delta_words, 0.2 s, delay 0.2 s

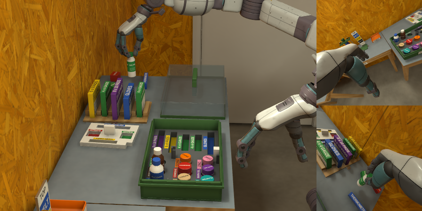R -133 738 2027, 0 100 0, -94 0 -35, 13, tips 22 41 153, 30 72 154, 6 76 154. L 256 640 1019, 0 100 0, 100 0 5, 119, tips 21 14 152, 30 -130 154, 6 -130 154. Base. Camera 913, -1 44 90, 100 2 0

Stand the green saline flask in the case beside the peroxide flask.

R right 15 up 54 near 82 tipaway 0 close 13t501512497i500493498m500496498 L near 1 tipaway 0 B500500500
